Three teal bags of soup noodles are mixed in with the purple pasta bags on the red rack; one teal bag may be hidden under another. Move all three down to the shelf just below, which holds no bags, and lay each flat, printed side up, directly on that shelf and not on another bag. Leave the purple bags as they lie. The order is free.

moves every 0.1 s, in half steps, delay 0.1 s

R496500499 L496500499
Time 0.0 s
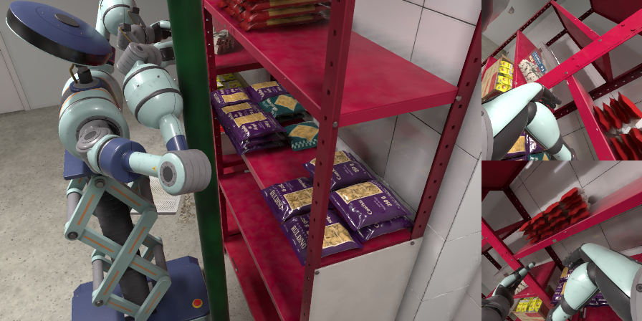C536 R444600527476540588596494529096t515488623i521606624m504606625r487607622e461625416 L453599585600504508508484402096t515512623i521394624m504394625r487393622e373574624

hold
Li501500500r500511501
Li502500500m501500500r500542494
Lm502500500r502564467
Li502500500r503553448
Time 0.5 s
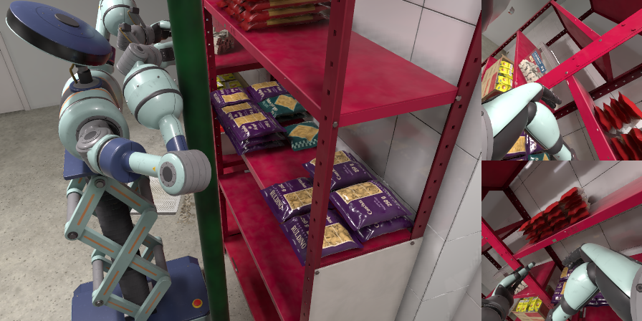C536 R444600527476540588596494529096t515488623i521606624m504606625r487607622e461625416 L453599585600504508508484402096t515512623i522395624m504394625r487408622e373574624

Lr503526454
Lr501503475
Lr500500492
Lr500499496
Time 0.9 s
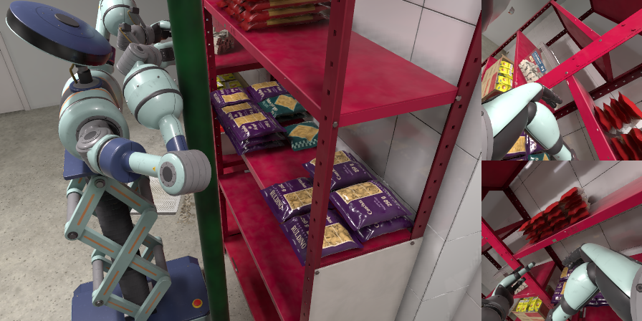C536 R444600527476540588596494529096t515488623i521606624m504606625r487607622e461625416 L453599585600504508508484402096t515512623i524395624m506394625r490460570e373574624

R496502499 L496504499r500500498
R496518499e507532505 L496518499e519526504
R496534499e507550505 L497534497e519542504
R498546498e507562503 L497546497e519554504
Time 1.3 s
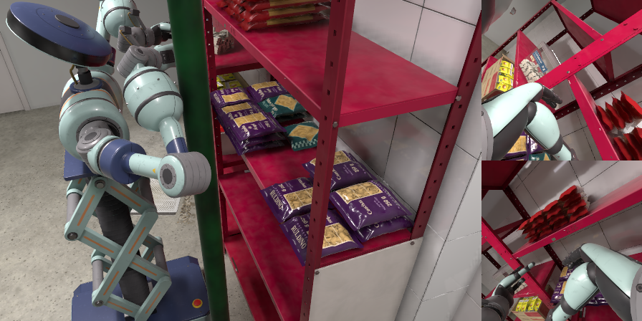C536 R444603527476540588596494529096t515488623i521606624m504606625r487607622e461627416 L452602585600504508508484402096t515512623i524395624m506394625r490460566e374575624

R498544498e507558503 L498546498e520552506
R496538499e507552505 L498538498e518550506
R494522499e508542508 L496524499e511544506
Le510528506
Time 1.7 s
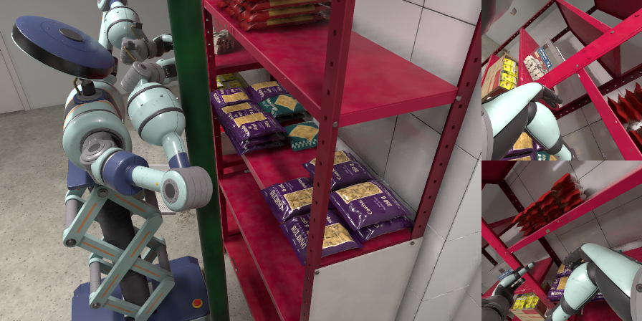C536 R444612527476540588596494529096t515488623i521606624m504606625r487607622e461636416 L453611585600504508508484402096t515512623i524395624m506394625r490460566e374585624

hold
hold
hold
hold
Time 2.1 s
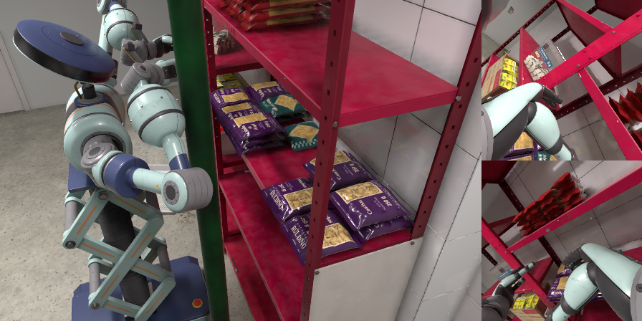C536 R444612527476540588596494529096t515488623i521606624m504606625r487607622e461638416 L453611585600504508508484402096t515512623i524395624m506394625r490460566e373587624

L498500498
L502510498495500503500
L510526498488502509500
L518548500477504517500e537522520
L524572499469506525500e541530526
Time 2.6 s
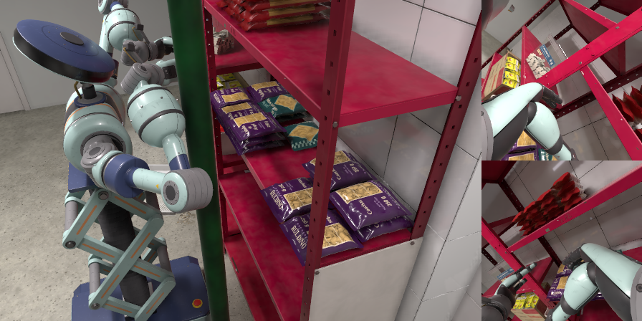C536 R443612527476540588596494529096t515488623i521606624m504606625r487607622e461638416 L454614585600507507508481402096t515512623i524395624m506394625r490460566e375588625

L526592496458506532500e548538530
L524610489447504538500e555550537
R496498501 L518622480438502542500e558556540
L509630467428498547500e559566542
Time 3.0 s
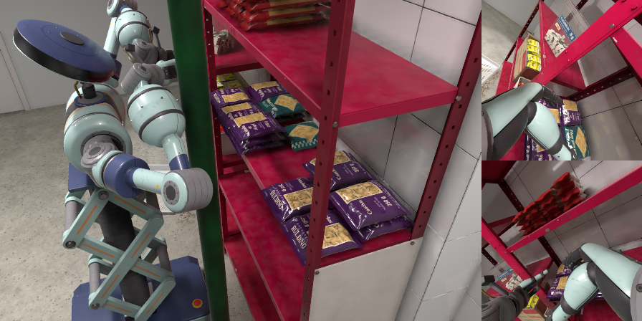C536 R444612527476540588596494529096t515488623i521606624m504606625r487607622e461638416 L459634584596529498512455411096t515512623i524395624m506394625r490460566e382594630

L499626457422492548500e557572543
L490620447417488551500e555580543
L483606440415482550500e548584543
R496498499 L481590434415476550500e544586540
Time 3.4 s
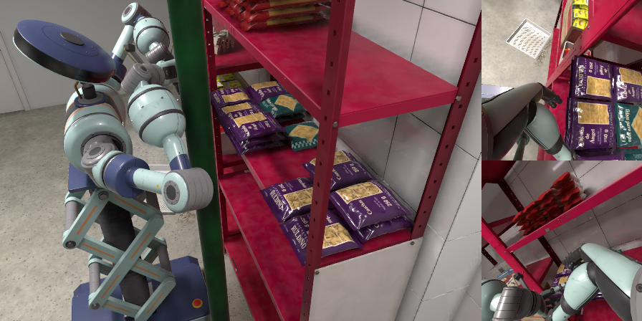C536 R444612527476540588596494529096t515488623i521606624m504606625r487607622e461638416 L460659577584552482533426442096t515512623i524395624m506394625r490460566e391606638

L481572433417470551500e539588536
L488554437419464551500e532588532
L494538444426462547500e525584529
L500526455433462541500e518578525
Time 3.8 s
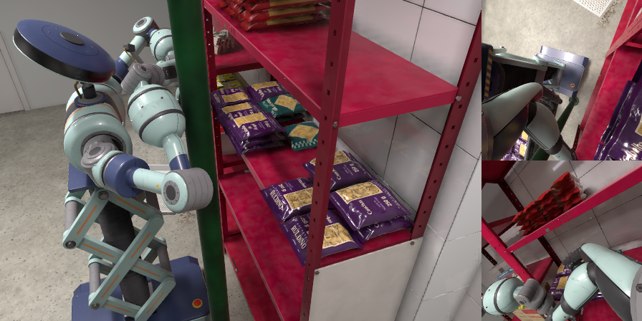C536 R444612527476540588596494529096t515488623i521606624m504606625r487607622e461638416 L456677563568562462567426499096t515512623i524395624m506394625r490460566e397622646

L506516464443464537500
L511512475452466533500
L513508483461472529500
L512506489472478523500
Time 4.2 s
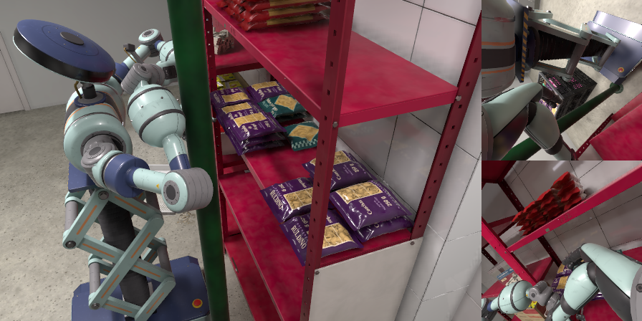C536 R444612527476540588596494529096t515488623i521606624m504606625r487607622e461638416 L458683553562562451578463551096t515512623i524395624m506394625r490460566e399635650

L507502492483486514500
L501500496491492506500
hold
hold
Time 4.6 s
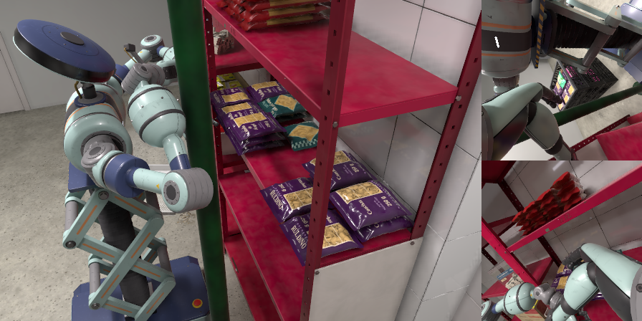C536 R444612527476540588596494529096t515488623i521606624m504606625r487607622e461638416 L460684552560562449574481564096t515512623i524395624m506394625r490460566e399640652

hold
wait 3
L495498497
hold
hold
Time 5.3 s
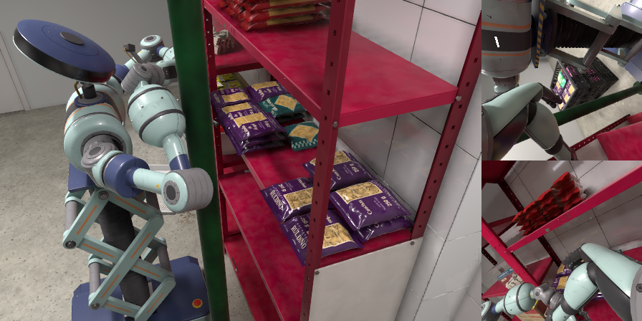C536 R444612527476540588596494529096t515488623i521606624m504606625r487607622e461638416 L460684552560561449574481565096t515512623i524395624m506394625r490460566e398640652

L496498499
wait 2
L500496498498500500500
L505490493494496501500
L510484488490492502500
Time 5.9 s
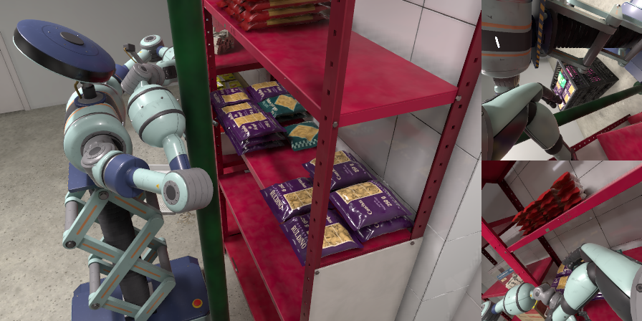C536 R444612527476540588596494529096t515488623i521606624m504606625r487607622e461638416 L460684551560561449574481564096t515512623i524395624m506394625r490460566e398640652

L517476482486488503500e517504492
L523464476480482504500e518502490
L529454473475478508500e519508492
L537446471469474509500e523516491
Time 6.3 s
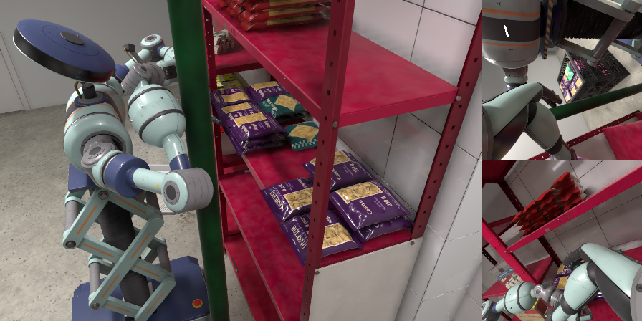C536 R444612527476540588596494529096t515488623i521606624m504606625r487607622e461638416 L464678548563558448568490572096t515512623i524395624m506394625r490460566e399639651

L545440474463470510500e523516491
L552432476460468513500e526516488
L559424481456464516500e526516488
L566418485451460519500e528518488
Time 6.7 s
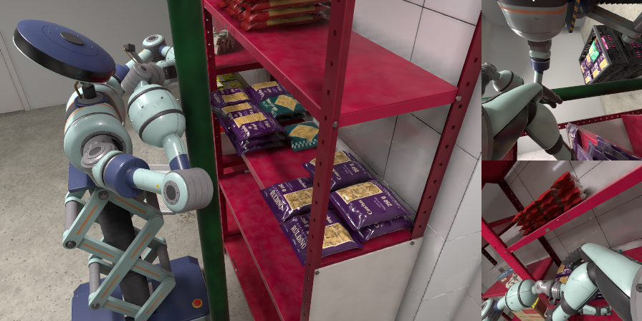C536 R444612527476540588596494529096t515488623i521606624m504606625r487607622e461638416 L474666543570550449552515584096t515512623i524395624m506394625r490460566e402639650

L573416496447456522500e528518488
L575416506446456524500
L580420519444454527500
L583426531441452529500
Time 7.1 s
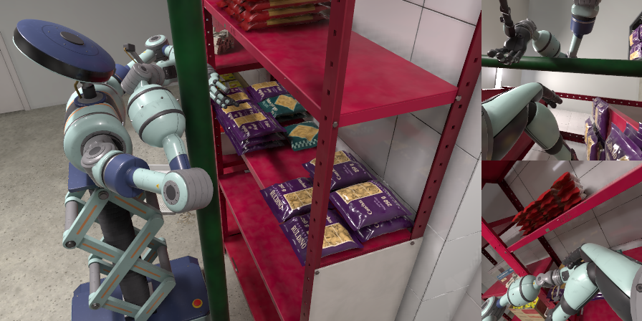C536 R444612527476540588596494529096t515488623i521606624m504606625r487607622e461638416 L488651542576545453525547585096t515512623i524395624m506394625r490460566e405639647

L581434542439450530500
L579446550439450532500e533528482
L574458557440450536500e535528480
L570474565441450538500e533524481
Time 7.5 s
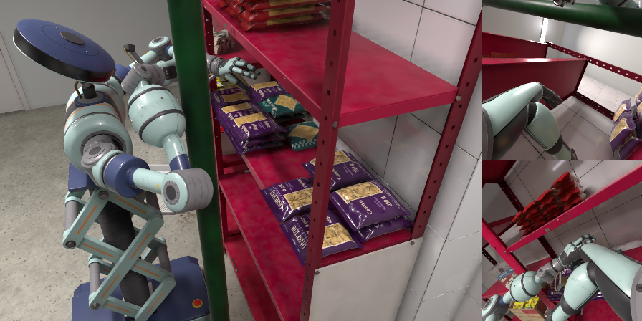C536 R444612527476540588596494529096t515488623i521606624m504606625r487607622e461638416 L508636552582545464479582554096t515512623i524395624m506394625r490460566e410640645

L560486569443450537500
L550500569445452537500
L539514567447452538500
L530526563451454539500
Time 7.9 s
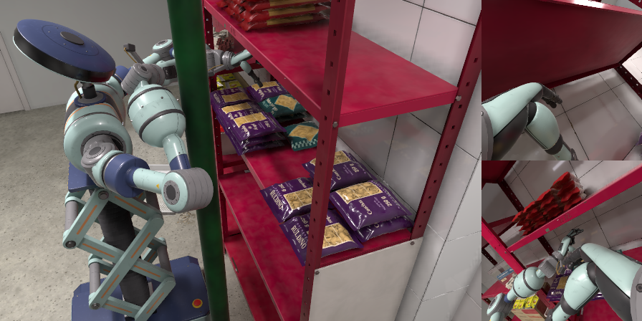C536 R444612527476540588596494529096t515488623i521606624m504606625r487607622e461638416 L520633565580552471448585511096t515512623i524395624m506394625r490460566e414642642

L521534559455456539500
L511538551459460538500e528516477
L501540543463462537500e528518477
L493542534469464534500
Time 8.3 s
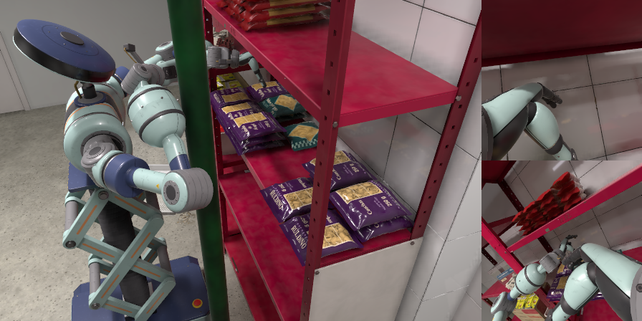C536 R444612527476540588596494529096t515488623i521606624m504606625r487607622e461638416 L526641579571566476431560460096t515512623i524395624m506394625r490460566e417643639

L488538527474470530500
L484538522478474529500
L483532518481476527500
L482528512485480524500
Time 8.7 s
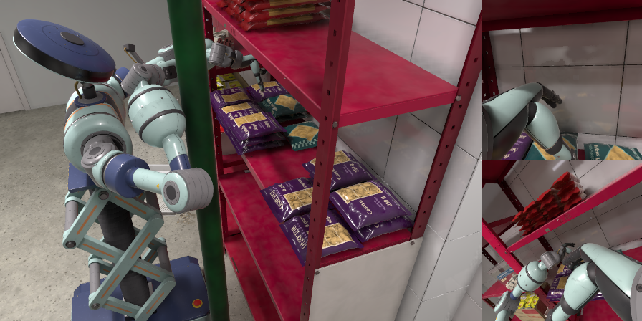C536 R444612527476540588596494529096t515488623i521606624m504606625r487607622e461638416 L524650586560576476432532434096t515512623i524395624m506394625r490460566e420644637

L483520508488484519500
L487516505491488514500
L488510503494492510500
hold
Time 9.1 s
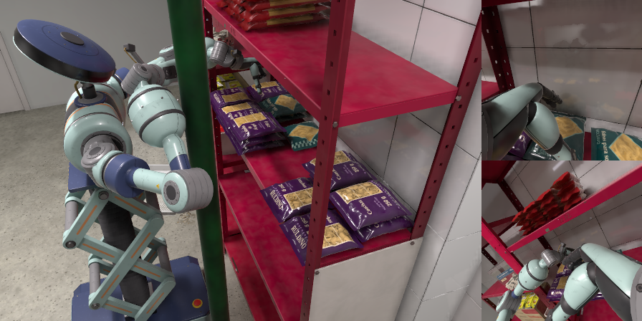C536 R444612527476540588596494529096t515488623i521606624m504606625r487607622e461638416 L521655588552582475438516423096t515512623i524395624m506394625r490460566e421644636

hold
hold
hold
L522514516499492506500t500499500i500504501m500501500
L550530530499486513500t500496501i500507501m500504500
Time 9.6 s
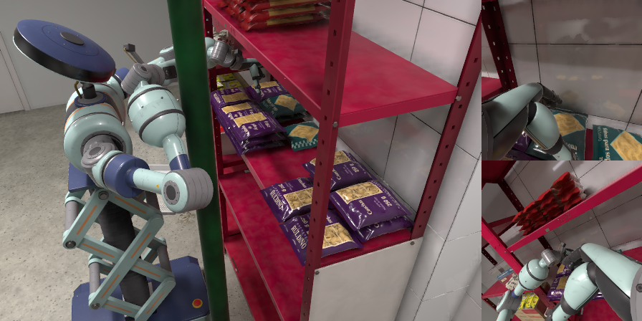C536 R444612527476540588596494529096t515488623i521606624m504606625r487607622e461638416 L520656588551583475439514422096t515512623i524395624m506394625r490460566e421644635

L562538531500484516500t500493501i500507501m500508500
L561534525501484516500t500492501i500505500m500510500
L555526519503486514500t500493501i500504500m500505500
L544520513504490509500t500497500i500501500m501500500
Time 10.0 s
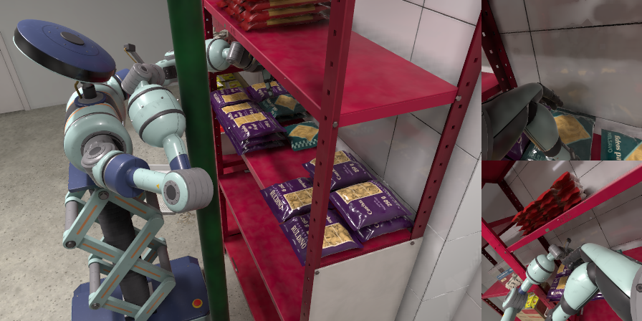C536 R444612527476540588596494529096t515488623i521606624m504606625r487607622e461638416 L531663595544588480447507416089t515506624i524403626m506401625r490460566e428645627

L524510507503494505500t500491501i500504500m500504500r500500499
Lt500500499i500501500m500502500r500500499
Lt500496500i500502500m500503500
Lt500502500i500499500r500500501
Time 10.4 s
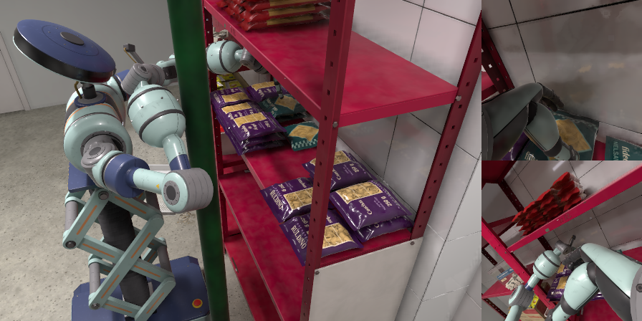C536 R444612527476540588596494529096t515488623i521606624m504606625r487607622e461638416 L538666597540590483450506413079t515499625i524406626m506404625r490460566e433645620

Lt500501500r500500501
hold
L496520501
L499558504
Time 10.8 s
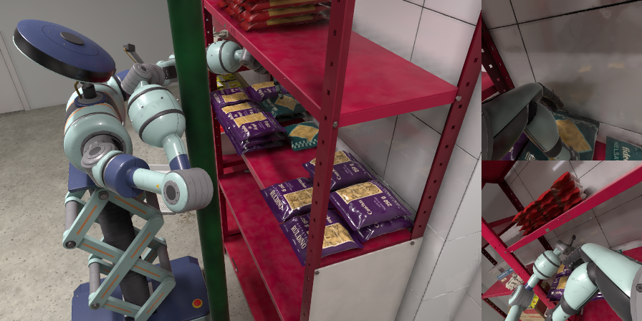C536 R444612527476540588596494529096t515488623i521606624m504606625r487607622e461638416 L538666597540590484450506413080t515500624i524406626m506406625r490460566e433645620

L499582506
L499578504500500498500e507544496
L498558500e503534495
L496538499e506526490
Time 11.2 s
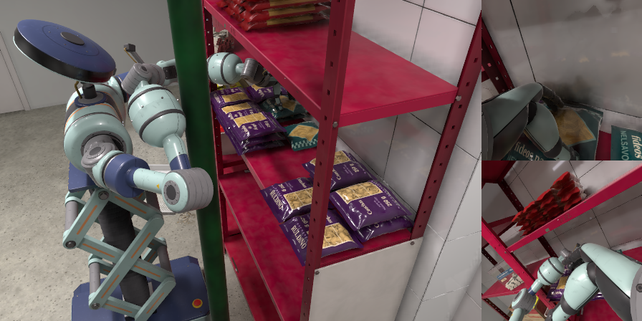C536 R444612528476540588596494529096t515488623i521606624m504606625r487607622e461638416 L538680598540590484450506413080t515501624i524406626m507406625r490460566e432652623

L496524499e509518486
L498516500t498501500
L498512500
Lt497502500m499499501
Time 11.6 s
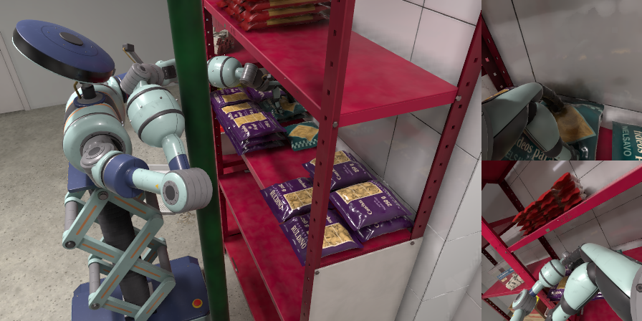C536 R443612527476540588596494529096t515488623i521606624m504606625r487607622e461638416 L538684598542590484450507413079t517499625i524405626m507406625r490460566e432654624

Lm498498501
Lt497500500i500501500m499501501
Lt498497500i500504500m499505500
L498510500t499497500
Li500505500m500505500
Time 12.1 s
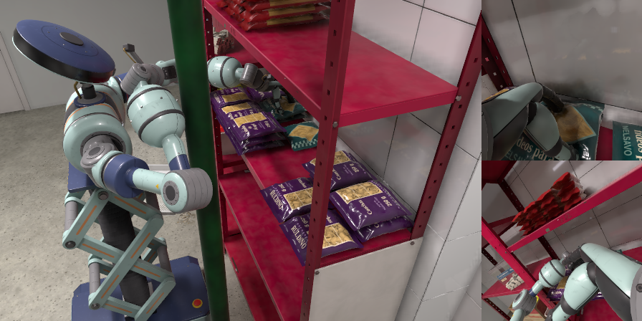C536 R443612527476540588596494529096t515488623i521606624m504606625r487607622e461638416 L538685598541590484450507413075t516498625i524407625m507408625r490460566e432654624

L498508498t499497500i500505500m500505500
Li500505500m499505500
Lt498497500i500505500m499505500
L498506498t498496500i500505500m499505500
Li500505500m499505500
Li500505500m499505500
Lt499496500i500505500
Li500505500m500505500
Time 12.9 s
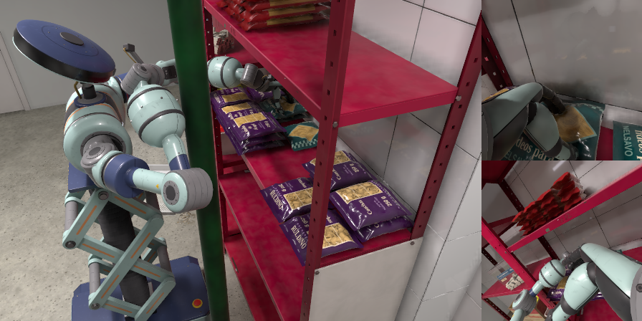C536 R443612527476540588596494529096t515488623i521606624m504606625r487607622e461638416 L538685598541590484450507413066t516495625i524416625m507413625r490460566e432654624

Lt499496500i500505500
Lt499496500i500505500m500505500
Lt499496500i500505500m499505500
Lt499495500i500505500m499505500
Li500505500m499505500
Li500505500
Lt499500500i500506500m499505500
Lm500501500
Li500506500
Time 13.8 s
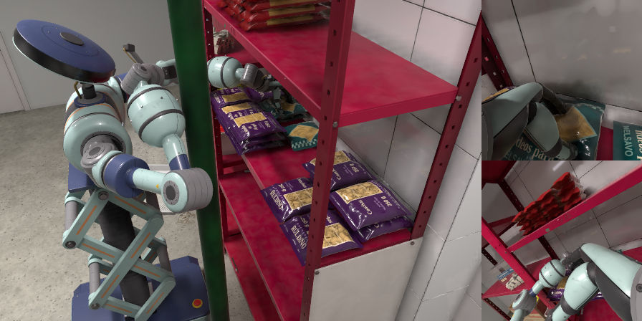C536 R443612527476540588596494529096t515488623i521606624m504606625r487607622e461638416 L538685598541590484451507413059t516494625i524424626m507416626r490460566e432654624

Li500507500
hold
Li499508499
Lt499494500i499506499m499502500
Lt499484500i499510498m499508499r500500498
Lt500474498i498514497m499512498r500500497
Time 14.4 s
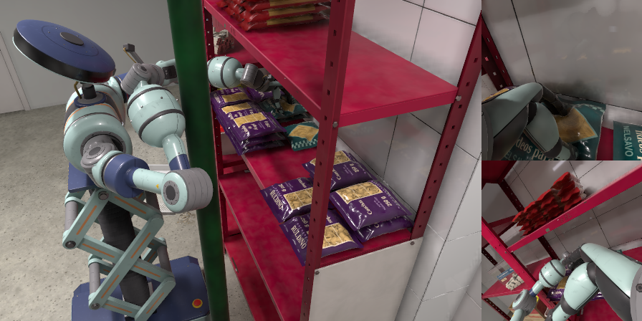C536 R444612527476540588596494529096t515488623i521606624m504606625r487607622e461638416 L538685598541590484451507413058t516495624i524428626m507416625r490460566e432654624

Lt500471496i498515496m499514497
Li498514497m499513498r500500497
Li499512497m499512498r500500497
Li499511498m500511499
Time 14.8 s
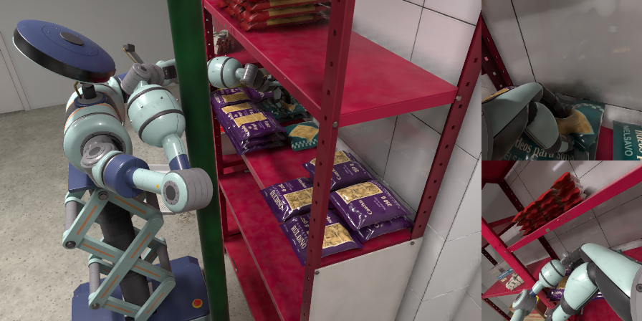C536 R444612527476540588596494529096t515488623i521606624m504606625r487607622e461638416 L538685598541590484450507413035t517480624i523437624m507423624r490460564e432655624

Lr500500497
Li499509498m500509499
Li499509498r500499497
Lm499508498r500499497
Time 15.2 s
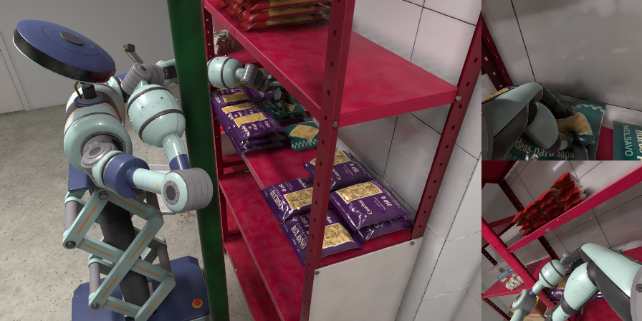C536 R444612527476540588596494529096t515488623i521606624m504606625r487607622e461638416 L539685598541590484450507413024t517475623i523443625m507430625r490460559e432655624

Lt500488498i499509498m499508498
Lr500499498
hold
Lt500487497i499509497m500508498r500499499
Lr500499499
Lm499508498
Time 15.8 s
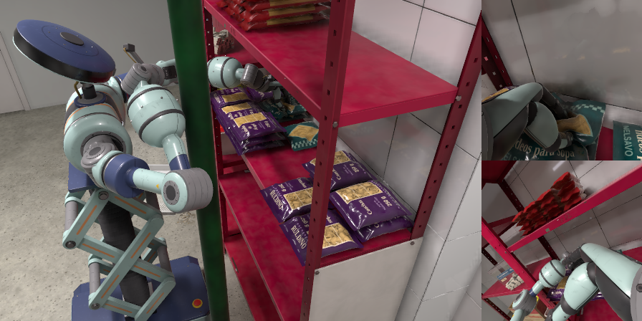C536 R444612527476540588596494529096t515488623i521606624m504606625r487607622e461638416 L539685598541590484450507413020t517474624i523446625m506432624r490458556e432655624

hold
Lt500487497
Li498507498
hold
Lt500487497i498508498m500507499
